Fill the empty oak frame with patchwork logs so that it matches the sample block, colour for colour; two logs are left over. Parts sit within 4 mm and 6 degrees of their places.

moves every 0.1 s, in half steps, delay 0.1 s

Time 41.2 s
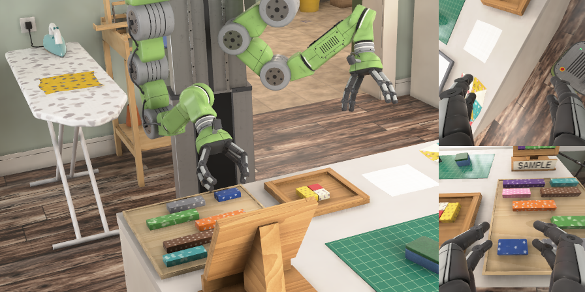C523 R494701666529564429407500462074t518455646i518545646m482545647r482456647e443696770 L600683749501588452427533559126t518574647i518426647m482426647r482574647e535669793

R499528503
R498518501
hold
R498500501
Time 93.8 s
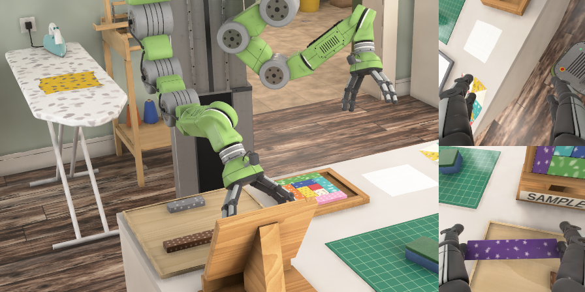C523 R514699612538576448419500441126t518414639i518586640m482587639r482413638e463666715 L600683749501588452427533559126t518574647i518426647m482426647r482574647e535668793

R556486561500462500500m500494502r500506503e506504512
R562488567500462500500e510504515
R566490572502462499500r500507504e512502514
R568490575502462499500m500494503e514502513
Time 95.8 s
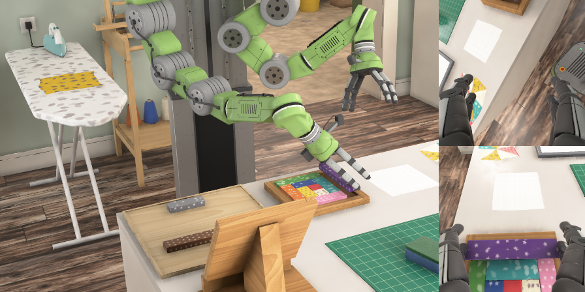C523 R571702675560577523537500407126t518414639i518586640m482586639r482413639e484660720 L600683749501588452427533559126t518574647i518426647m482426647r482574647e535668793

R497500504
Rr500510505
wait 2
Rm500491505
Rr500511505
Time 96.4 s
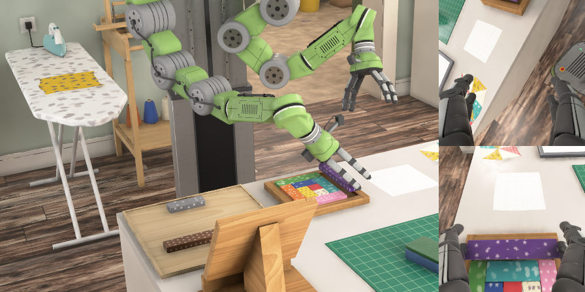C523 R571702676559577524537500407126t518414639i518586640m482586639r482413639e484660720 L600683749501588452427533559126t518574647i518426647m482426647r482574647e535668793

R496496500
Rm500490505
hold
Rm500489505
hold
R496500502
R496508502m500489505
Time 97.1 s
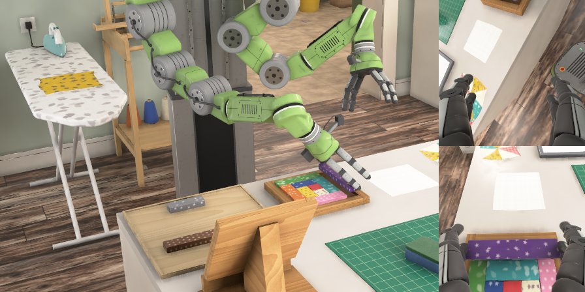C523 R571702675559577524537500407126t518414639i518586640m482587639r482414639e484660720 L600683749501588452427533559126t518574647i518426647m482426647r482574647e535668793

R496516500
R493512499499500498500m500488505
R490504498
R492504502496500497500
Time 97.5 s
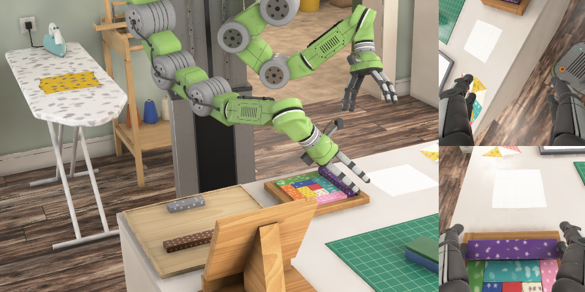C523 R570704675560577524537500407126t518414639i518586640m482587639r482414639e484661720 L600683749501588452427533559126t518574647i518426647m482426647r482574647e535668793

R496504505494500497500
R497502506495500498500r500511505
R496500509
R497502506503500501500m500488506
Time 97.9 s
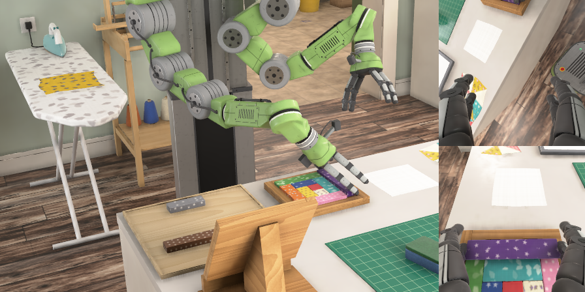C523 R569705675561576521537496407126t518414639i518586640m482586639r482413639e482664722 L600683749501588452427533559126t518574647i518426647m482426647r482574647e535668793

R496506502506500503500m500488506
R498506501505500502500
R498504501503500501500
Rm500487507
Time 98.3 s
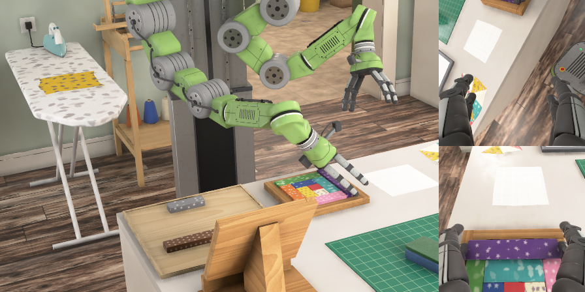C523 R569706676560577523537499407126t518414639i518586640m482587638r482414639e483663721 L600683749501588452427533559126t518574647i518426647m482426647r482574647e535668793

hold
Rm500486507
Rr500510505
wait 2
R496500502t500495496i500505496m500491503r500504502
R496502502t500493495i500507495m500495501r500501500
Rm500496500r500499498
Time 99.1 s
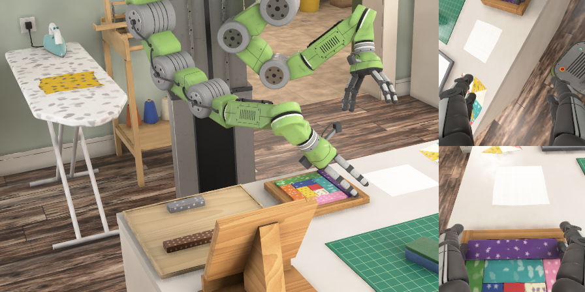C523 R569707676560577524537500407126t518412638i518587639m482587639r482414639e483662721 L600683749501588452427533559126t518574647i518426647m482426647r482574647e535668793

R496498502m500497500r500499498
R496486502m500498501r500498499
R496470502500502500500t500500499i500501499m500499500r500497498
R491454505500508500500m500501500r500496498
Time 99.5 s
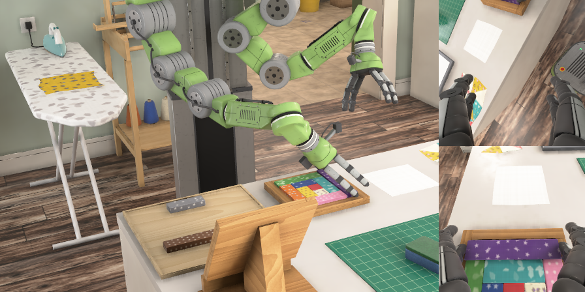C523 R569706676559577524537500407126t518407634i518592635m482588637r482412637e483662721 L600683749501588452427533559126t518574647i518426647m482426647r482574647e535668793

R486444507499516498500m500502499r500496498
R474434511499524498500m500505498
R464424517500532500500m500505498e468520534
R454420519502536499500e469520536
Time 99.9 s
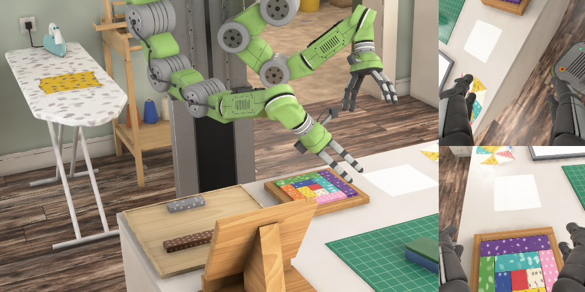C523 R567695677562577517527499404126t518407634i518593634m482589636r482407634e480663725 L600683749501588452427533559126t518574647i518426647m482426647r482574647e535668793

R447420520502536499500
R449426519503534501500
R453436518501534502500
R463450515500534500500
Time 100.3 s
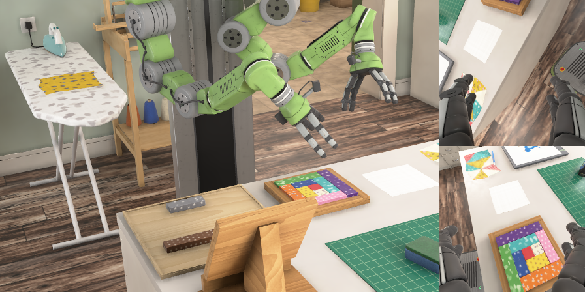C523 R556679680565576500500500400126t518407634i518593634m482593634r482407634e473667733 L600683749501588452427533559126t518574647i518426647m482426647r482574647e535668793

R472466512500532500500
R486482507501520502500
R495494503501508502500
hold
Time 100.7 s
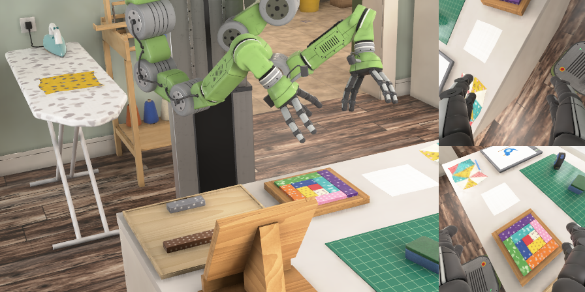C523 R551671682563576486479500402126t518407634i518593634m482593635r482407634e470667739 L600683749501588452427533559126t518574647i518426647m482426647r482574647e535668793

hold
R496498502
hold
hold
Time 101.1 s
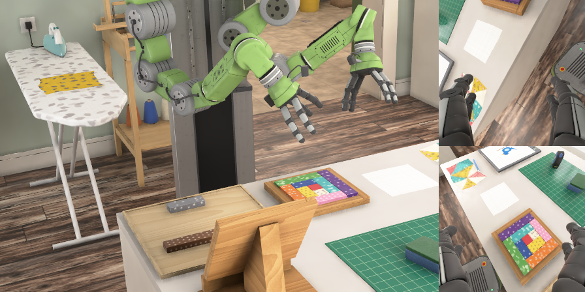C523 R551671682563577486478500402126t518407634i518593634m482593635r482407634e470667739 L600683749501588452427533559126t518574647i518426647m482426647r482574647e535668793

hold
hold
hold
hold
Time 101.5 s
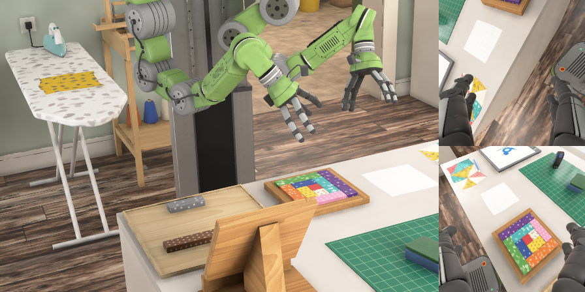C523 R551671682563577486478500402126t518407634i518593634m482593635r482407634e470667739 L600683749501588452427533559126t518574647i518426647m482426647r482574647e535668793

hold
hold
hold
hold
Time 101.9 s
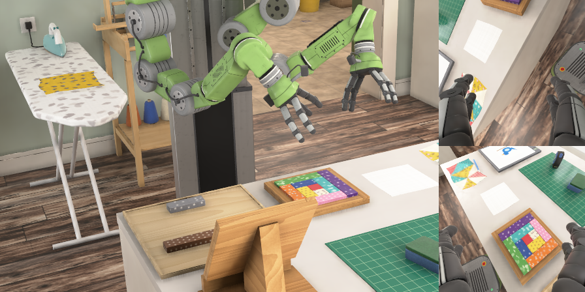C523 R551671682563577486478500402126t518407634i518593634m482593635r482407634e470667739 L600683749501588452427533559126t518574647i518426647m482426647r482574647e535668793

done
